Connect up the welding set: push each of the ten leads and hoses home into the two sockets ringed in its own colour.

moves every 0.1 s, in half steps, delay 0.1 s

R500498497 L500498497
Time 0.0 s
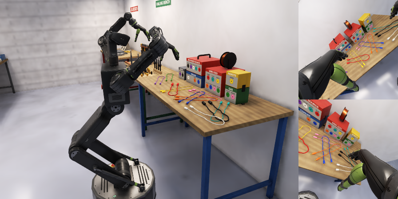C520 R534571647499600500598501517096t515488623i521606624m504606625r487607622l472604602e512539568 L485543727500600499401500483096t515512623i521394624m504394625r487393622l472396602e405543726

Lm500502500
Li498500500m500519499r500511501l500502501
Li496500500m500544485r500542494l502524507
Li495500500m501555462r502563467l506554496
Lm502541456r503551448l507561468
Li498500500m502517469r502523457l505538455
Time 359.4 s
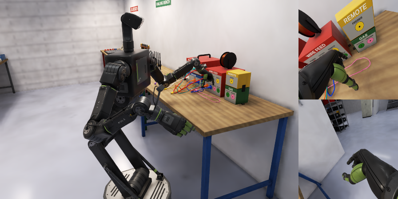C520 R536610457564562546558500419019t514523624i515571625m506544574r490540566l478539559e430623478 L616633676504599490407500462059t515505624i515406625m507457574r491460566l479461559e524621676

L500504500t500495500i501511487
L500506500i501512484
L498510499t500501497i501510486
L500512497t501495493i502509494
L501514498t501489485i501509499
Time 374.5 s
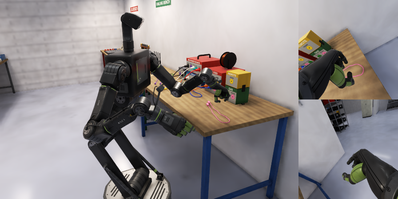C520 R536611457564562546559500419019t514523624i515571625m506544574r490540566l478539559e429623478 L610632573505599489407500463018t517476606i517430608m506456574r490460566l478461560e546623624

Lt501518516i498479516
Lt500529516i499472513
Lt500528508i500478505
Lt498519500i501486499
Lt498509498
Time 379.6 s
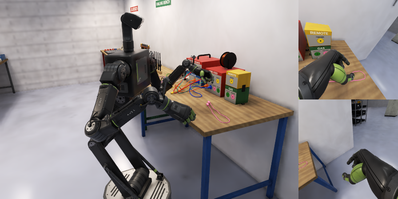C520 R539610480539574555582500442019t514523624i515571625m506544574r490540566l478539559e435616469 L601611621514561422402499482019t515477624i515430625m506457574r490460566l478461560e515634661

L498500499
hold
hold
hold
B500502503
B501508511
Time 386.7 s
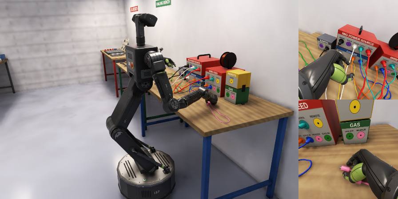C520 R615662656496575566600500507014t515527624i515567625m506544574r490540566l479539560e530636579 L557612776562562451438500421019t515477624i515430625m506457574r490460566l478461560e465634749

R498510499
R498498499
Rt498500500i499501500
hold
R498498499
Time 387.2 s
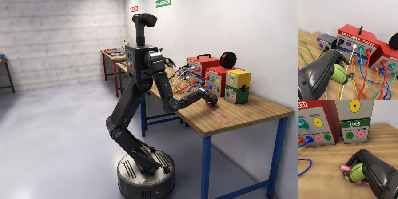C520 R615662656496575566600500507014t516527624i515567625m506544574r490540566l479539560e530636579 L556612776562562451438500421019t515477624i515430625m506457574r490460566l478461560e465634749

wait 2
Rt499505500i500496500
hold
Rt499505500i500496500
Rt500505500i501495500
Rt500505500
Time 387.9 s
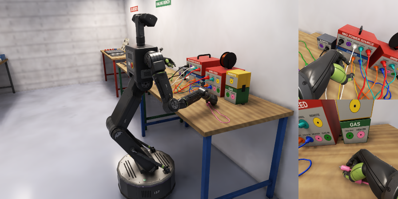C520 R615662656496575566600500507008t515531625i515563625m506544574r490540566l479539560e530636579 L557612776562562451438500421019t515477624i515430625m506457574r490460566l478461560e465634749

Rt499505500i500495500
Rt500513496i501488496m500500499r500500499l500500499
Rt502526489i504476489m500500497r500500497l500500497
Rt503531485i506471485l501500497
Rt502522490i502478490m500500497r500500497
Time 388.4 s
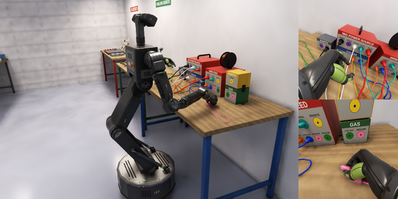C520 R615662656496575566600500507003t516534625i517560626m506544573r490540565l478539558e530636579 L557612776562562451438500421019t515477624i515430625m506457574r490460566l478461560e465634749

Rt502516494i498483493m500500497r500500497l501501498
Rt503514495i502485494m500500497l501501498
Rm500500497r500500497l500500498
Rm500500497r500500497l500500498
Rm500500497l500500498
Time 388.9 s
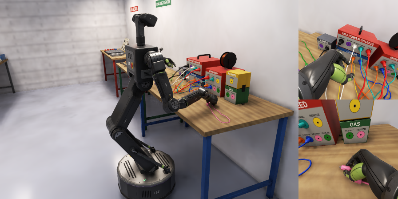C520 R615662656496575566600500506003t515534624i516560625m507544568r490540561l479540555e530636579 L557612776562562451438500421019t515477624i515430625m506457574r490460566l478461560e465634749

R498490499m500500497r500501497l500501498
R498476499
R506456499500504500500m500501498l500501498
R520436500500514500500
R539438501499528502500t503515495r499501499l500501499
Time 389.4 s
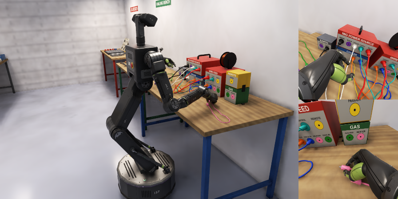C520 R615658656496575566600500505003t515534624i516560625m507544564r490541557l478541552e530635579 L557612776562562451438500421019t515477624i515430625m506457574r490460566l478461560e465634749

R558462503497546500500
R564482500497558500500t503517494i502483494m500500499r500502499
R556492494496562502500t503521492i503480492e510512587
R546492484496564502500t503524490i504477490e522500558
R537490477497568500500t503527489i505474488e531490535
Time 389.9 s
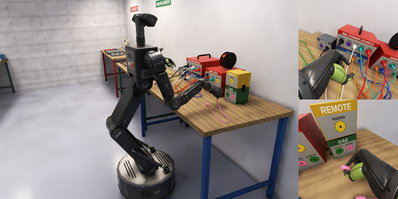C520 R631649656523576561593501464004t516534624i516560625m507545563r490543556l478542551e534639598 L557612776562562451439499421019t515477624i515430625m506457574r490460566l478461560e465634749

R520490473497568500500t504530486i505470485e534486525
R503490470496568502500t505532484i504467482e535486521
R491496468496566502500e537484517
R484502471498564503500e539480514
R499510482499548502500e539478519
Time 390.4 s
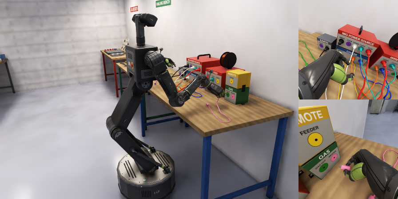C520 R636647648552578534554501416002t516535623i516560625m507545562r490543556l478542551e543636605 L557612776562562451439499421019t515477624i515430625m506457574r490460566l478461560e465634749

R532520501499524502500e535480526
R543522512t505529487i506470485e531482528
R535512513t504524490i504475488
R520502507t505527488i506472486
Rt504526489i505473487
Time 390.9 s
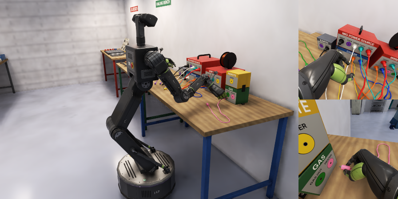C520 R643652647558579521534500406003t516535624i516560625m507545562r490543556l478542551e551631611 L557612776562562451439499421019t515477624i515430625m506457574r490460566l478461560e465634749

Rt503518493i502480492m500501499r499501499l500500499
R497498498t502514496i502485495
hold
Rm500500501
hold
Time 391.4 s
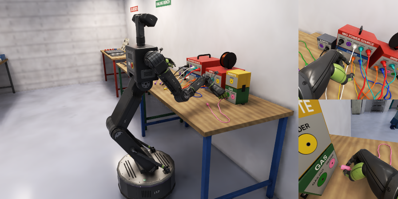C520 R644651648558579521534501406004t516534624i516560625m507546561r490544555l478542550e552630611 L556612776562562451438500421019t515477624i515430625m506457574r490460566l478461560e465634749

R500500497
hold
hold
hold
R506496499501500498500
R513494502e516488495
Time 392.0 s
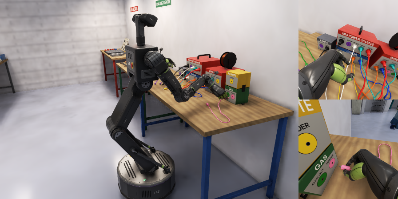C520 R644652648558579521534501406004t516534624i516560625m507546562r490544555l478542550e552630611 L557612776562562451438499421019t515477624i515430625m506457574r490460566l478461560e465634749

R522492504501498496500e526480492
R528490503e524480498
R522492504501498498500
R513496502
R504498501
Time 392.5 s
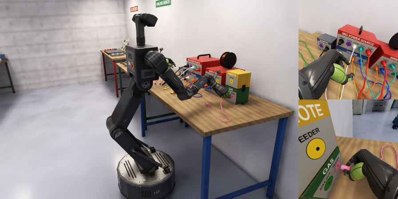C520 R650650649559577522535500406004t516534624i515560625m507546562r490544555l478542550e557626611 L557612776562562451438499421019t515477624i515430625m506457574r490460566l478461560e465634748

hold
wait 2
R500498497
R502498497499500502500
R504498498t501515495i503484494r500499501l501500501
R503496500
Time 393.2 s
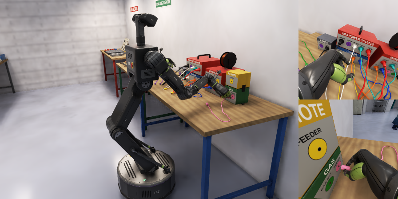C520 R651650649559578522535500406004t516534624i516560625m507546562r490544555l478542550e557626612 L557612776562562451438499421019t515477624i515430625m506457574r490460566l478461560e465634748

R503498500
R503498500
R503498500
hold
Rt503518493i503481492
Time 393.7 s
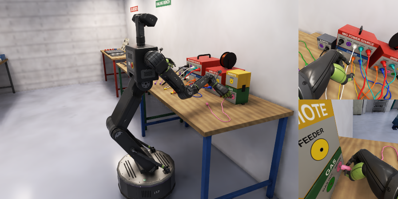C520 R652650650558578522535500406004t515534624i516560625m507546562r490543556l478542551e558625612 L556612776562562451438500421019t515477624i515430625m506457574r490460566l478461560e465634749

Rt503522491i504477490
Rt504527488i505473487
R503498500t505530486i506470485
R504498501t505533484i507468483
hold
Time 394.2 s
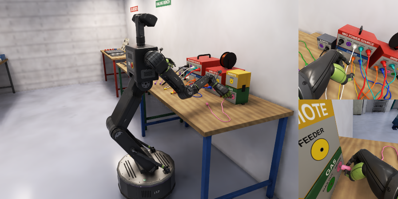C520 R652650650558578522535500406003t515535624i516560625m507546562r490543556l478542551e558625613 L556612776562562451438500421019t515477624i515430625m506457574r490460566l478461560e465634749

hold
hold
R497498498
R492498497
R492500494
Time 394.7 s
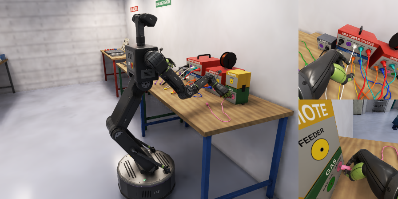C520 R651650650559578522535500406003t515535624i516560625m507546562r490543556l478542551e558625613 L557612776562562451438499421019t515477624i515430625m506457574r490460566l478461560e465634749

R492500494t504525489i505474488r500501499
Rt503517493i503481492m500500499l500500499
R498498496t503514495i503485494
hold
Rt502515495m500500501l500500501
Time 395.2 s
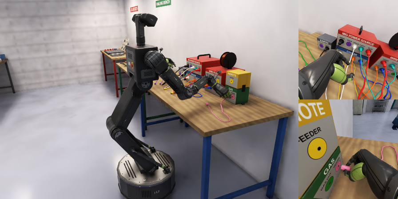C520 R650651649559578522535500406004t516534624i516560625m507546562r490544555l478542550e557626612 L556612776562562451438500421019t515477624i515430625m506457574r490460566l478461560e465634749

hold
hold
R501498498500502503500
R503500500
R503500500
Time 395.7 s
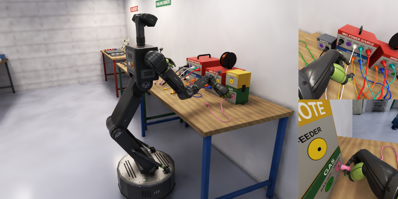C520 R651651649558579522534501406004t516534624i517560625m507546562r490544555l478542551e558626612 L557612776562562451438500421019t515477624i515430625m506457574r490460566l478461560e465634749

R503498500
R503498500
R503498500
hold
R501498498
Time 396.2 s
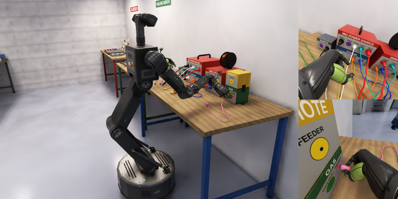C520 R652651650558579522534501406004t516534624i517560625m507546562r490544555l478542551e558625613 L556612776562562451438500421019t515477624i515430625m506457574r490460566l478461560e465634748

R501498498
hold
Rt504520493i503480492l501500500
R502496501t504524491i504477490
R505496504t504527489i504473488
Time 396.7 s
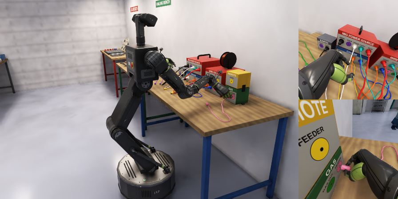C520 R652651650558579522534501406004t516534624i517560625m507546563r490544555l478542551e558625613 L556612776562562451438500421019t515477624i515430625m506457574r490460566l478461560e465634748

R506496505t505530487i506471486
R509498504t506533484i507468483
R511498506t506532485
R510498507i507467483
hold
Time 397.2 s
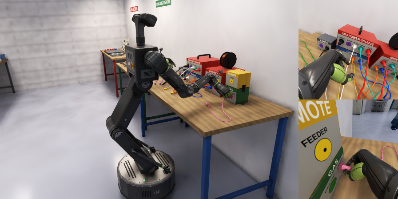C520 R653651650558579521534500406003t515535624i516560625m507546563r490544555l478542551e559624615 L556612776562561451438500421019t515477624i515430625m506457574r490460566l478461560e465634749

hold
hold
R508500506
R511500508
R514498511
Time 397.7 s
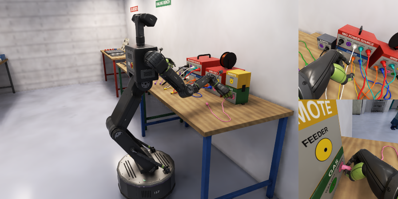C520 R653651650557579521534500406003t515536624i516560625m507546563r490544555l478542551e560623615 L556611776562561451438500421019t515477624i515430625m506457574r490460566l478461560e465634749

R515498513
R515498513t505532484i507467483
hold
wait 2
R506498505
R502496501
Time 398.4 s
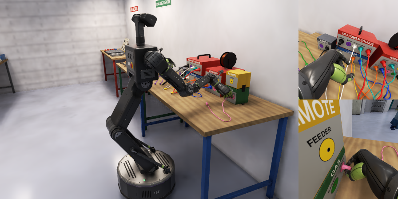C520 R655651651558579521533500406002t514536623i515561625m507546563r490544555l478542551e560622617 L556611776562561451438500421019t515477624i515430625m506457574r490460566l478461560e465634749

R498496499
R497496498t503524489i505474488
R497496498t501509497i502491497
Rt500499500i500501500
Rt499497500i499503500
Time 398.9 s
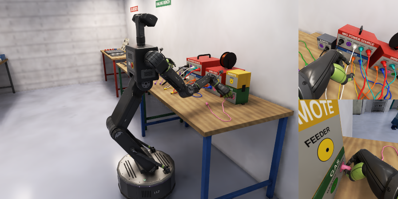C520 R654651651558579521534501406003t515535624i516561625m507546563r490544555l478542551e560623615 L557612776562562451439499421019t515477624i515430625m506457574r490460566l478461560e465634749

Rt499496500i499504500
Rt500488500i500509500m500498504r500498504l500498504
Rt500490501m500497505r500499503l500499503
Ri500503500m500499506r500499505l501498506
R498498496m499500506r500499503l501500503
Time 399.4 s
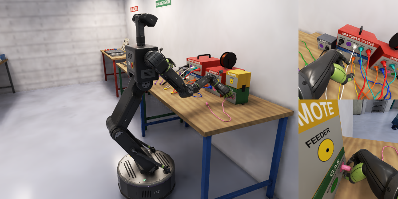C520 R654650651558579522534501406017t514525624i515571625m507544566r490542558l478540553e560624615 L556612776562562451439499421019t515477624i515430625m506457574r490460566l478461560e465634749

R488490493t501500500m499500506r500497504l500500503
R476476489m500500502r500499504l500500502
R457456481m500500502r500499504e490512470
R442440474500498500500m500501502r500500502e485514459
R443440476500484500500r500500502l501500501e482516447
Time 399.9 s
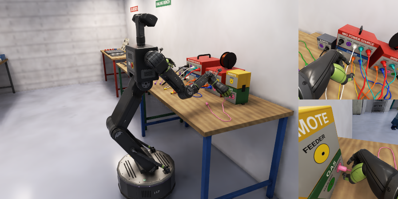C520 R649646649558579522534501406019t515523624i515571625m506543572r490540564l478540558e558625611 L557612776562561451438499421019t515477624i515430625m506457574r490460566l478461560e465634748

R457448481501466498500e483512433
R480474490502448497500e482506420
R497500498502438497500l500499501e481498411
R488514493502434497500
R465514487504432498500
